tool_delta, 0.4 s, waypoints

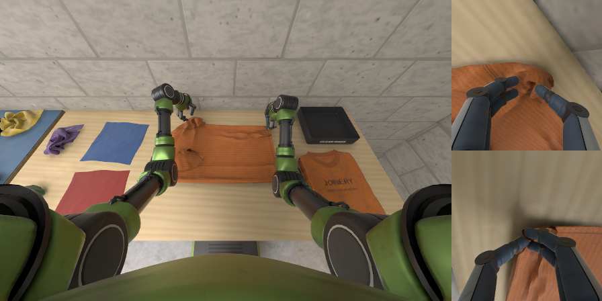R 249 673 586, 0 100 0, 21 0 -98, 0, tips 0 -5 141, 12 6 144, -12 7 144. L -218 639 637, -1 98 17, 76 -10 64, 26, tips 0 23 145, 12 -21 147, -12 -21 146. Base. Head 0 58. Camera 721, 0 85 53, 100 0 0

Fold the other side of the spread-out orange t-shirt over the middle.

R500500500t500515492i500487494m500487494 L479508502493507510513t500506500i500493500m500493500 B500500500
